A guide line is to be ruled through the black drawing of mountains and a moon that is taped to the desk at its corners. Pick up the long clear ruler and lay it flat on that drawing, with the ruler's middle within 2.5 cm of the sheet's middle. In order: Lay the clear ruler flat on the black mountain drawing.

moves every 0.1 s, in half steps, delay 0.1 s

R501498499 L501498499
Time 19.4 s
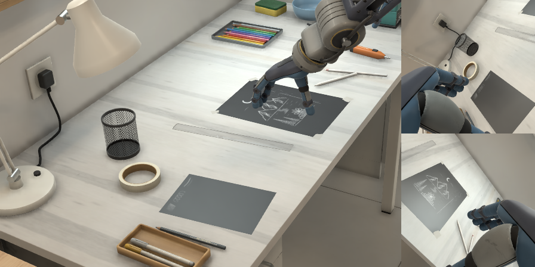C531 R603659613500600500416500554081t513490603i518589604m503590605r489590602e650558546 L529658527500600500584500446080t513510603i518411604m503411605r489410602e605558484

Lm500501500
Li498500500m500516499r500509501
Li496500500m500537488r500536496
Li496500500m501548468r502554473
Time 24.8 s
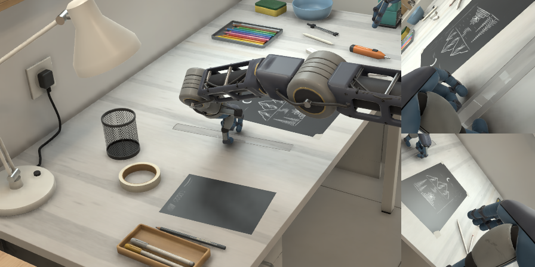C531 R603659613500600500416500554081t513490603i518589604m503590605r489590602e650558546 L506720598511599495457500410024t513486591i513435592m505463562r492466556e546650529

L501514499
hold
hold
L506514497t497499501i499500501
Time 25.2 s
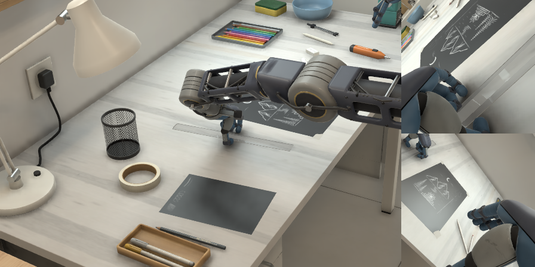C531 R603659612500600500416500554081t513490603i518589604m503590605r489590602e650558546 L506721599511599495457500410024t515486590i514436591m505463562r492466556e546652529

Lt498495501i500504501
hold
Li500505501
L504514496t500497501i501504501
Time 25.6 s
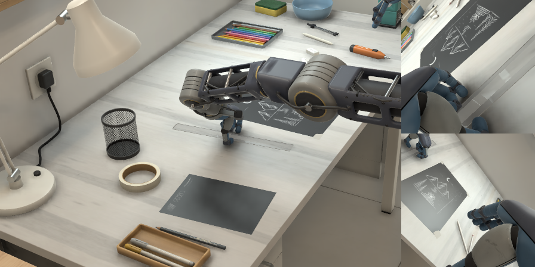C531 R603659613500600500416500554081t513490603i518589604m503590605r489590602e649558546 L506721599510599495457500410020t514484590i514438591m505463562r492466556e546652529

Li500504501
Lt499503501i500504501
Lt499504501i500504501
Li500504501
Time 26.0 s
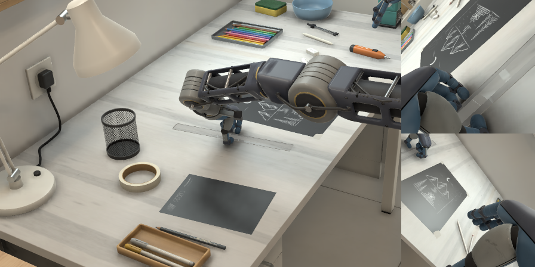C531 R603659613500600500416500554081t513490603i518589604m503590605r489590602e650558546 L506721599511599495457500410016t514482590i514442591m505463562r492466556e546652529

Li500504501
Li500504501
Lt500502501i500500501
Lt500497500i501502499r500500499
Lt500493500i501506498m500500497r500500497
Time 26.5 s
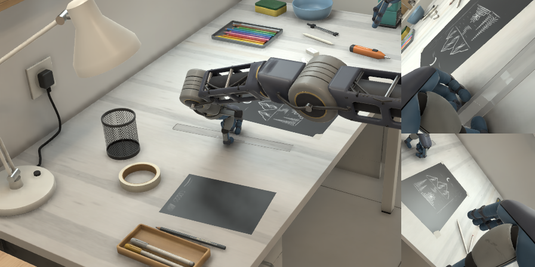C531 R603659613500600500416500554081t513490603i518589604m503590605r489590602e650558546 L506721599510599495457500410016t514484590i515446591m505463562r492466556e546652530

Lt500491499i501508497
Li501510497
Lm500500497r500500498
Li502511496r500500498
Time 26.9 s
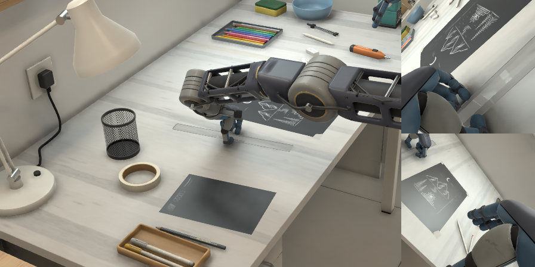C531 R603659613500600500416500554081t513490603i518589604m503590605r489590602e650558546 L506721599510599495457500410015t514481590i515444591m505463559r492466553e546652529

hold
Lt500493498m500500497r500500498
L507508496
L507500496
L504492496m500500498r500500498
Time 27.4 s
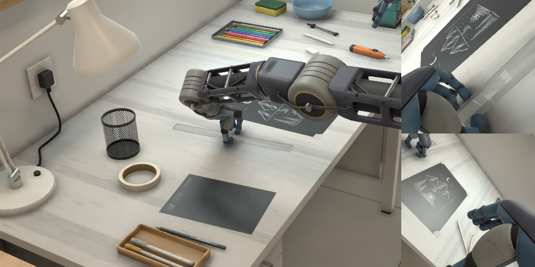C531 R603659613500600500416500554081t513490603i518589604m503590605r489590602e650558546 L505720599510599495457500410014t514481590i515444592m505463556r492466551e546651529

L503486497
L501476499i501512495m500499498r500499498
L501472499t500494497i501510496
L501478499t500498498i501507497
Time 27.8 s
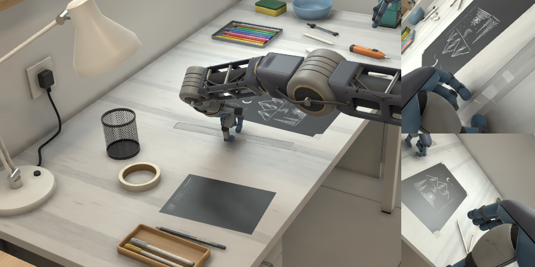C531 R603659613500600500416500554081t513490603i518589604m503590605r489590602e650558546 L506718599511599495457500410014t514481592i515444592m505463554r492466548e546648529

Lt500499498i501506497r500499499
L501496499
hold
Lt499498498
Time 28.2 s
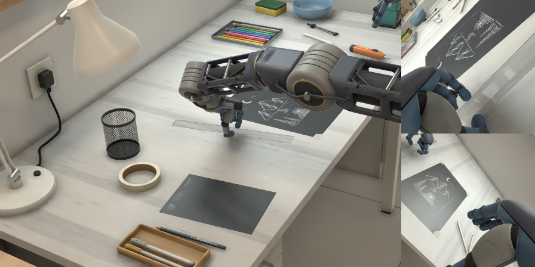C531 R603659613500600500416500554081t513490603i518589604m503590605r489590602e650558546 L506715599511599495457500410015t515482591i515445592m505462553r492465547e546645529

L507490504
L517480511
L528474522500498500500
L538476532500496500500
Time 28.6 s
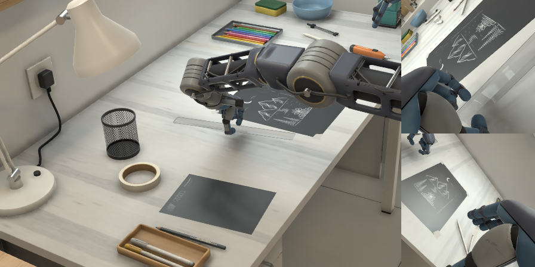C531 R603659613500600500416500554081t513490603i518589604m503590605r489590602e650558546 L507713600511599495457500410015t514482591i515445592m505462553r492464547e546643529

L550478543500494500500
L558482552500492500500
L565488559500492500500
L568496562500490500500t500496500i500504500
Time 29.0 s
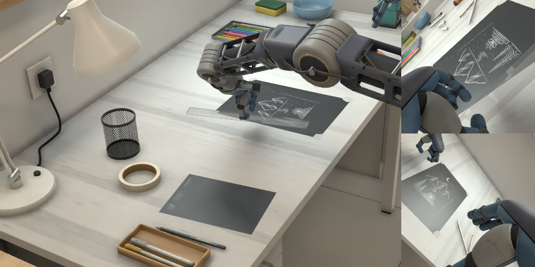C531 R603659613500600500416500554081t513490603i518589604m503590605r489590602e650558546 L518709610511599495461500408012t514480590i515448590m505462553r492464547e550634533

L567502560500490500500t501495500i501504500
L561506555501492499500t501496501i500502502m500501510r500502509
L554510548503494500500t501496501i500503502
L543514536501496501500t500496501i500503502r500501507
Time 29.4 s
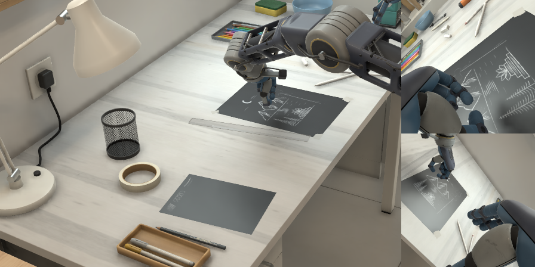C531 R603659613500600500416500554081t513490603i518589604m503590605r489590602e650558546 L532710623512599496467500406005t514476590i516453590m505463554r492465548e557632540

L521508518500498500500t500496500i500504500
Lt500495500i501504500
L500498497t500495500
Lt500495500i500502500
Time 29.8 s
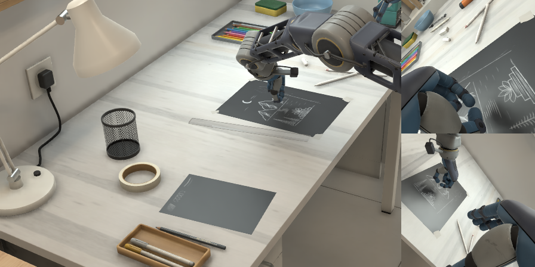C531 R603659613500600500416500554081t513490603i518589604m503590605r489590602e650558546 L537712628512599496469500405000t515472591i516456592m505464562r492466555e560633543

Lt500495500
L497496492t500510500i498485500
L489492477500502500500t499520501i497477500
L480490463500504500500t497520500i497477500
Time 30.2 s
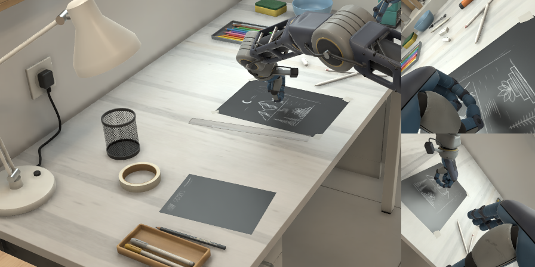C531 R603659613500600500416500554081t513490603i518589604m503590605r489590602e650558546 L537712628512599496469500405000t514468591i516455592m505463563r492466555e559633543

L471488452499504499500t498514500i498486499
L468488446499506499500t499506499
L468494444500506500500t500502499
L470496445500506500500
